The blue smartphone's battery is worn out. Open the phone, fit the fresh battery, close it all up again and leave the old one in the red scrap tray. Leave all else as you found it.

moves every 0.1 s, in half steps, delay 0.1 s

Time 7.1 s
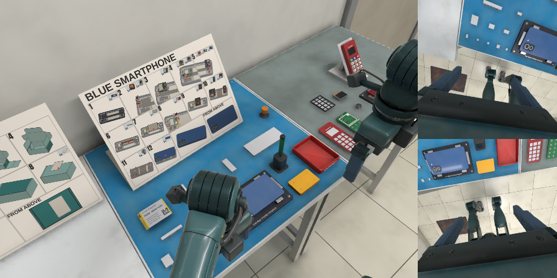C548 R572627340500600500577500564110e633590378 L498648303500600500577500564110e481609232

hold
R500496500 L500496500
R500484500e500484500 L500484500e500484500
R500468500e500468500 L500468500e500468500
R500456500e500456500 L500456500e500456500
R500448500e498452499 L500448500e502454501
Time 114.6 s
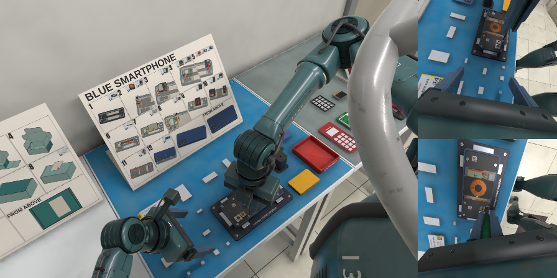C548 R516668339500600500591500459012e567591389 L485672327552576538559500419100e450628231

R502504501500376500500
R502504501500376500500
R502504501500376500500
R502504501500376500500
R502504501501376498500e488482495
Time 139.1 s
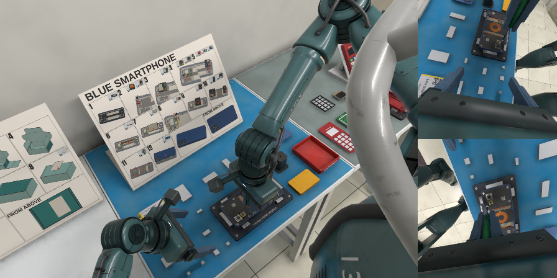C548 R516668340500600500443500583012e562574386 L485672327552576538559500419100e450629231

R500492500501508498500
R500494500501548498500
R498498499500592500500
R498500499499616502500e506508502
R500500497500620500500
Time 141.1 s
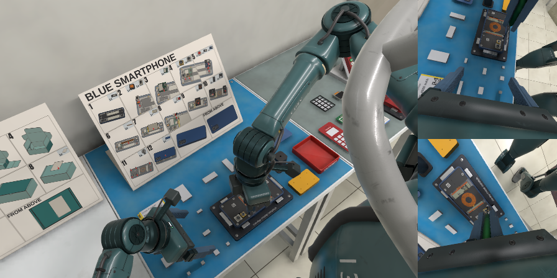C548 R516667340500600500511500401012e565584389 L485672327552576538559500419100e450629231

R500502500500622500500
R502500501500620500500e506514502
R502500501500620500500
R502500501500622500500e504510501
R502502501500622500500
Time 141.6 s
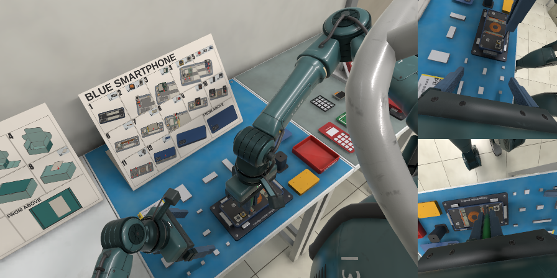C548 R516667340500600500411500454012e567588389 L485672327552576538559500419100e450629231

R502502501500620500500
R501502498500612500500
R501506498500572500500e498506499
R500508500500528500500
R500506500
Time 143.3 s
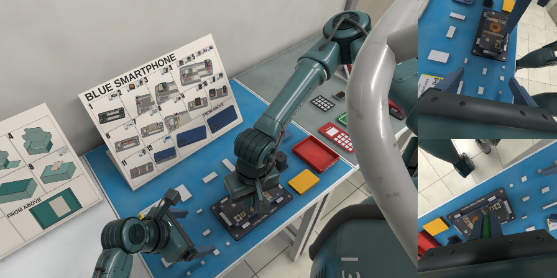C548 R516668340500600500417500444012e567588389 L485672327552576538559500419100e450629231

R498504499501376498500
R500504497500378500500e488484495
R501502498500378500500
R501502498500376500500
R501502498500378500500e493484496
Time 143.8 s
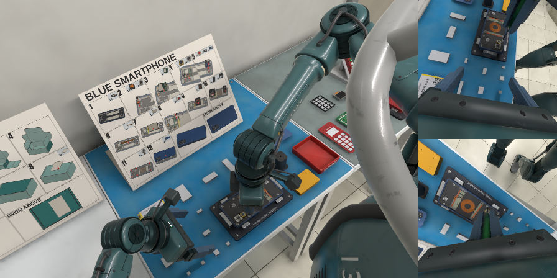C548 R516668339500600500502501400012e565584389 L485672327552576538559500419100e450629231

R501502498500378500500
R501504498500378500500
R501504498500378500500
R503504500498378499500e491484495
R503504500501376498500
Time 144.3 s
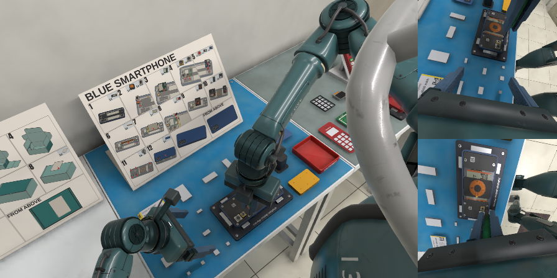C548 R516668339499600500590501456012e564581388 L485672327552576538559500419100e450629231

R503504500501378498500
R503504500500378500500
R502504501498378499500
R502504501500376500500e494486495
R502504501501378498500
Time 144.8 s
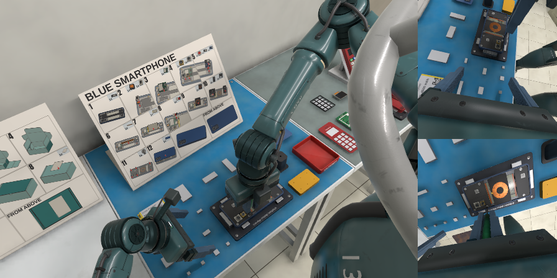C548 R516668339499600500573501568012e562577387 L485672327552576538559500419100e450628231

R503504500501378498500
R502504501501378498500
R502504501500380500500e495488496
R502504501498398499500
R502504501500420500500
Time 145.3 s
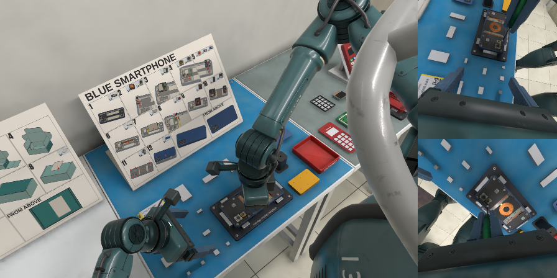C548 R516668339500600500478500598012e561574386 L485672327552576538559500419100e450629231

R502504501500454500500
R502504501501482498500
hold
hold
R501504498500542500500
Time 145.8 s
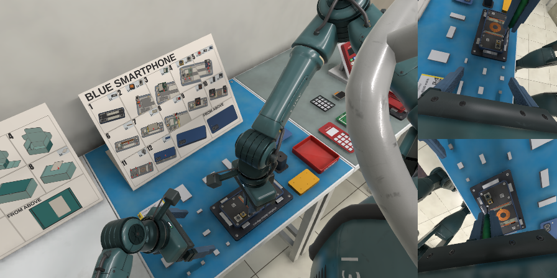C548 R516668340500600500458499591012e560573386 L485672327552576538559500419100e450629231

R501502498500582500500e503506503
R503502500498588499500
R502502501498564499500
R502502501500510500500
R502502501500454500500
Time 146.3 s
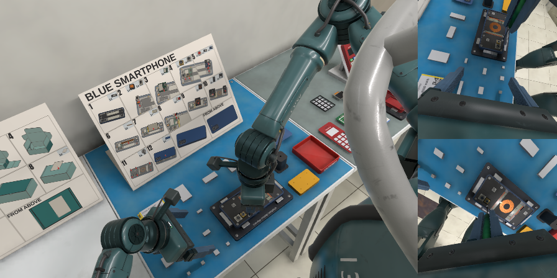C548 R516668340500600500508500600012e561575386 L485672327552576538559500419100e450629231

R502502501500426500500e495490496
R500502500500424500500
R500502500501434498500
R500502500501448498500
R500500500500470500500
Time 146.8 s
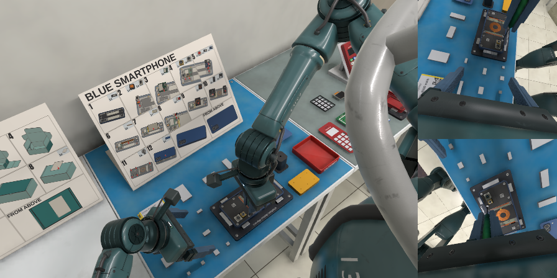C548 R516668340500600500454500589012e561573386 L485672327552576538559500419100e450629231

R502498501
R502494501500498500500
R499492502500506500500
R497492503500546500500
R494492508500588500500e504498501
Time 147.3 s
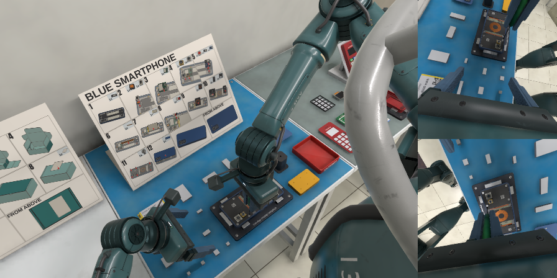C548 R516667340500600500457500590012e561573386 L485672327552576538559500419100e450629231

R491494514500608500500e506498502
R487494518500610500500e507502504
R485496524500610500500e509506505
R483500527500612500500e509506505
R478502529499612502500e507506504
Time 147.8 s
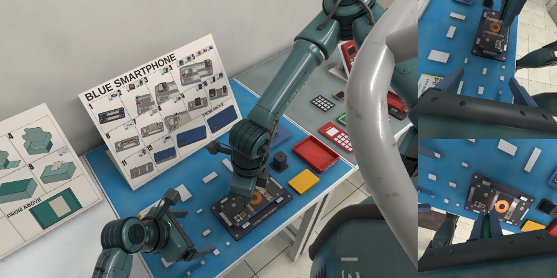C548 R513665345500600500543500590012e563573387 L485672327552576538559500419100e450629231

R478502529499612502500e502508501
R480502527500610500500e499506502
R485504524500610500500e502504501
R487506518500612500500e502506501
R493504512500612500500e502504501
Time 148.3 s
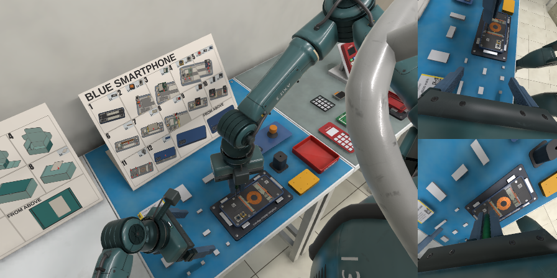C548 R508667352500600500600500500012e564575387 L485672327552576538559500419100e450629231

R496502505500610500500e502500501
R499502502502610501500
R499500502502612501500
R499500502500604500500
R500500500500568500500
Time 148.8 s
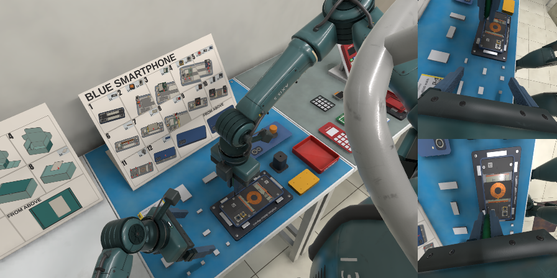C548 R508667353500600500562501422012e564575387 L485672327552576538559500419100e450629231

hold
R498500499500504500500
hold
hold
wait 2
R497500497
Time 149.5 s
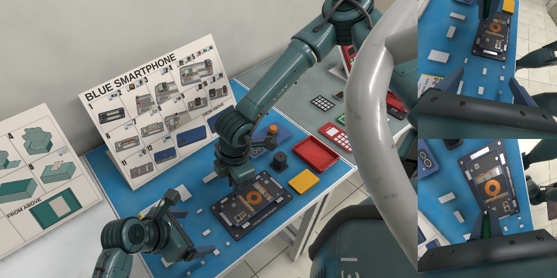C548 R508667353500600500545500411012e564576387 L485672327552576538559500419100e450629231

R494502498
R494508498
R497510497e490502497
R501508498e496498499
R500504500500506500500e502496501
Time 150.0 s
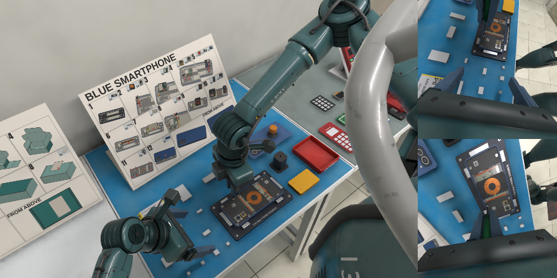C548 R507668352500600500545500411012e562576387 L485672327552576538559500419100e450629231

R502504501500544500500e500504500
R502504501500584500500
R502504501500606500500
R500504503500610500500e500500500
R500504503500610500500
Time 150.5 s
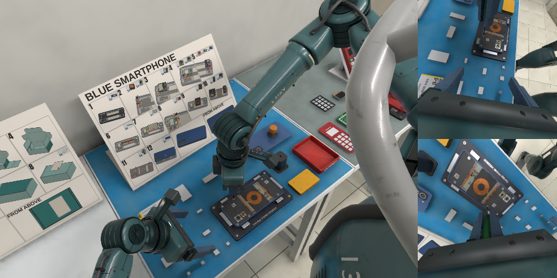C548 R507668352500600500477500403012e562577387 L485672327552576538559500419100e450629231

R502502501500610500500
R502504501500610500500
R502504501500610500500e500502500
R502504501500610500500
R502504501500610500500
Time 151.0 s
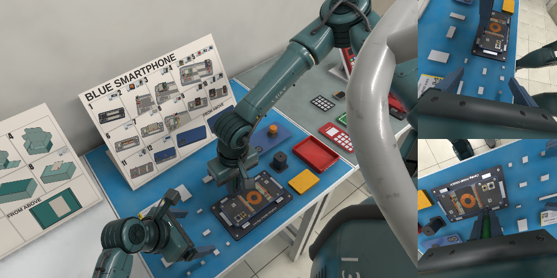C548 R507668352500600500410500456012e563577387 L485672327552576538559500419100e450629231

R503504500500610500500e502502501
R503504500500608500500
R501504498500592500500
R500504500500572500500
R500504500500542500500
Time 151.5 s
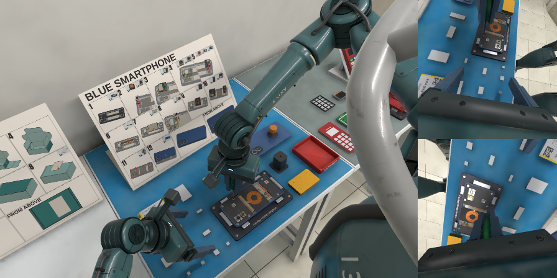C548 R507668352500600501413500549012e563578388 L485672327552576538559500419100e450629231

hold
hold
hold
hold
R500506500499494502500
R500506500500452500500e500496500
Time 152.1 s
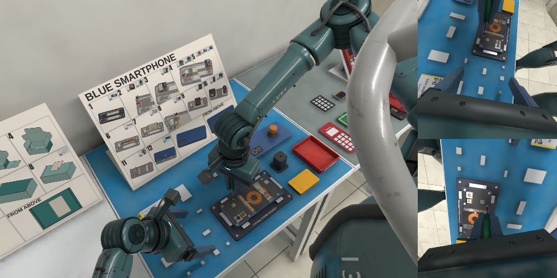C548 R507668352500600501416500554012e563578388 L485672327552576538559500419100e450629231

R499506502500404500500
R499506502500380500500
R499506502500376500500e494500498
R499506502500376500500
R498506499500376500500
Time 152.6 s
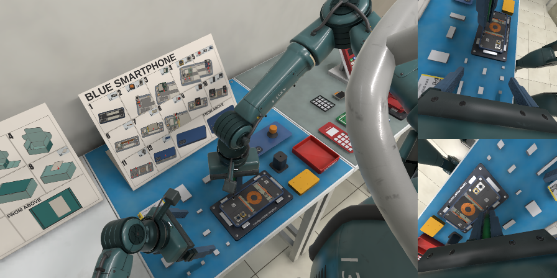C548 R507668352500600500402500480012e563578387 L485672327552576538559500419100e450629231

R498506499500374500500e494498498
R500506500500376500500
R500506500499374502500
R501506498499376502500
R501506498500376500500e498494499
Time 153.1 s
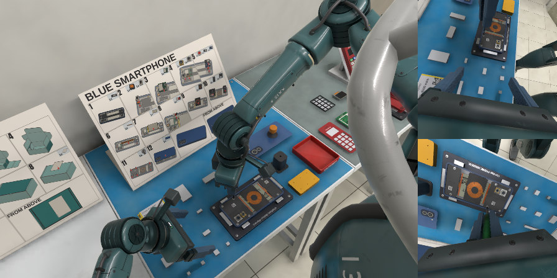C548 R507668352500600500475500403012e562577387 L485672327552576538559500419100e450629231

R503504497500376500500
R503506497500374500500
R503506497500374500500
R501506498500376500500e494500498
R503506500498376499500
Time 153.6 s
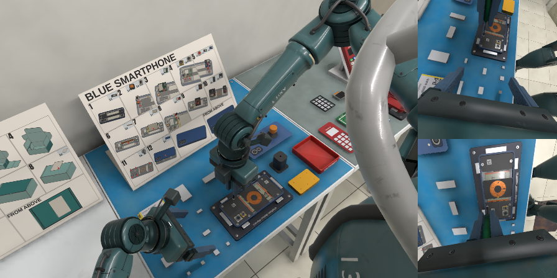C548 R507668352499600501576501435012e562577387 L485672327552576538559500419100e450629231

R503504500498376499500
R503504500500374500500
R503504500500374500500e497496497
R502504501501376498500
R502506501501376498500
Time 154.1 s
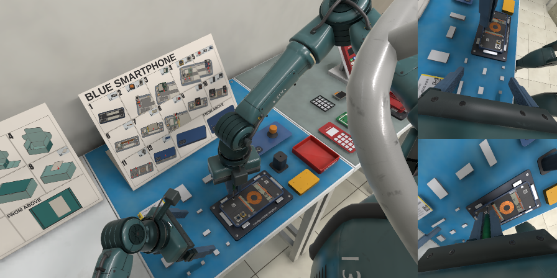C548 R507668352499600500587501550012e562575387 L485672327552576538559500419100e450629231

R502506501500374500500
R502504501500374500500e498500499
R502504501500380500500
R500504500501396498500
R500504500501418498500
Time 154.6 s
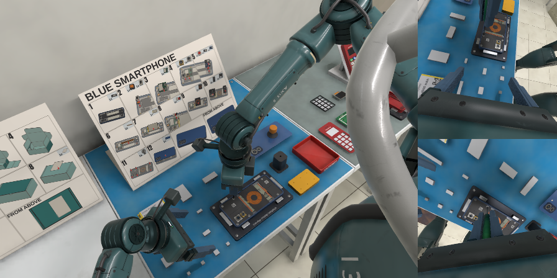C548 R507668352499600500505500600012e562575387 L485672327552576538559500419100e450629231

R500504500500452500500
hold
R500504500498496499500
hold
hold
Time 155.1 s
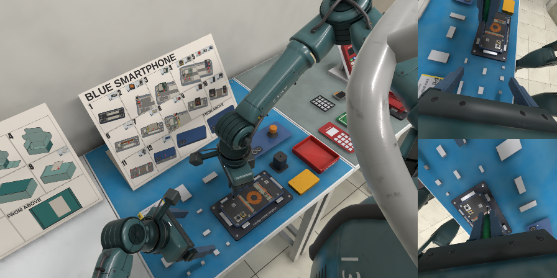C548 R507668352500600500467500595012e562576387 L485672327552576538559500419100e450629231

R501496498
R501490498500508500500
R500490500500548500500e501488498
R500494500500592500500e497492497
R501500498500614500500
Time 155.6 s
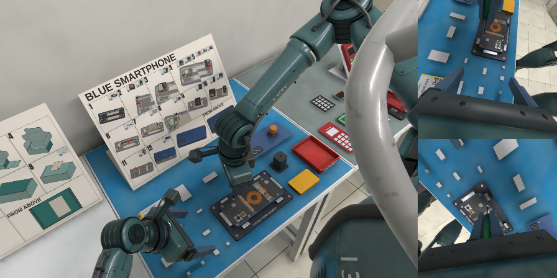C548 R507667352500600500480500598012e562574387 L485672327552576538559500419100e450629231

R500500500500620500500
R500500500499620502500e503498500
R498500499499620502500
R500500497500620500500
R498500499500620500500
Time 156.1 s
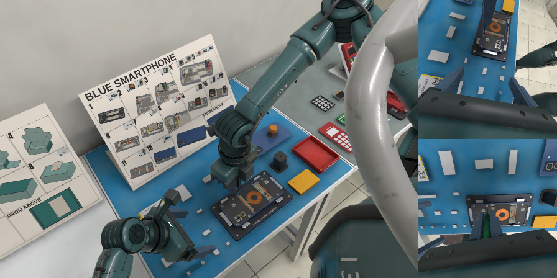C548 R507667352500600500576500565012e563574387 L485672327552576538558500419100e450629231

R498500499500620500500e494498498
R499500502500620500500
R499500502500620500500
R499500502500620500500e498498499
R499498502500622500500
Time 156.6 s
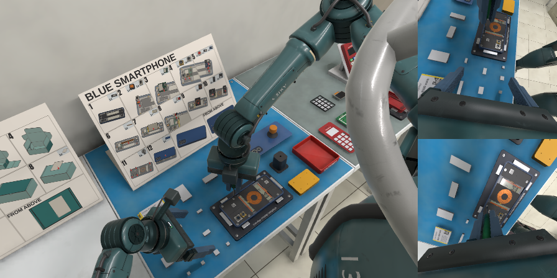C548 R507667352500600500588500453012e562574387 L485672327552576538559500419100e450629231

R499498502500622500500
R499500502500620500500
R499502502500620500500e500498500
R500500500500620500500
R500500500502620501500
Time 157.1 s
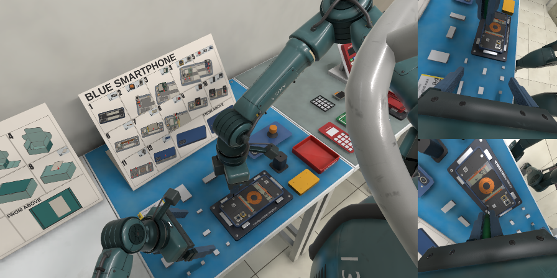C548 R507667352500600500509500400012e562574387 L485672327552576538559500419100e450629231

R500500500502620501500e498496499
R502500501500620500500
R502498501500622500500
R502500501500622500500e500498500
R500500500500620500500
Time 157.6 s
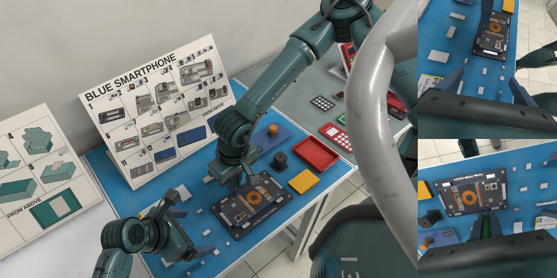C548 R507667352500600501410500456012e562574387 L485672327552576538559500419100e450629231

R500500500500620500500
R501502498500620500500e500498500
R501504498499612502500
R501506498499572502500
R502510501
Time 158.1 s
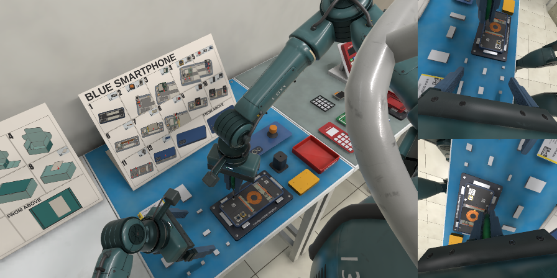C548 R507667352500600500412500548012e562574387 L485672327552576538559500419100e450629231

R500508500
R500506500501492498500
R500504500501454498500
R500504500500412500500e500496500
R500504500500390500500
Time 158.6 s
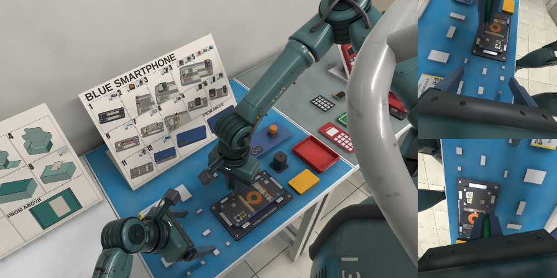C548 R507668352500600501408500540012e562575387 L485672327552576538559500419100e450629231

R500504500500382500500
R500504500500382500500
R500504500500382500500e498498499
R500504500500382500500
R500502500501382498500
